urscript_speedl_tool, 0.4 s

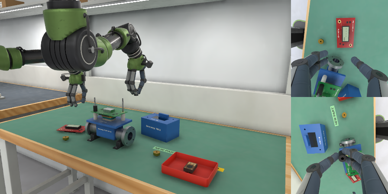R -35 166 920, 0 100 0, -65 0 -76, 7, tips 0 -9 146, 12 15 146, -12 16 146. L -324 245 1040, 0 100 -2, 32 2 95, 58, tips 0 38 145, 12 -37 146, -12 -37 146. Base. Camera 404, 0 21 98, 100 0 0

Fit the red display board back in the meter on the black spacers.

speedl(in_tool([-0.108, 0.040, 0.006, 0.00, 0.00, -0.24]), a=5) # right
rq_move(255) # right
set_thumb([0.000, 0.000, 0.000]) # right
set_index([0.000, 0.000, 0.000]) # right
set_middle([0.000, 0.003, 0.000]) # right
speedl(in_tool([0.099, 0.045, 0.157, 0.00, 0.00, -0.18]), a=5) # left
rq_move(138) # left
set_thumb([0.000, 0.000, 0.000]) # left
set_index([0.000, 0.000, 0.000]) # left
set_middle([0.000, 0.000, 0.000]) # left
set_base([0.000, 0.000, 0.000])
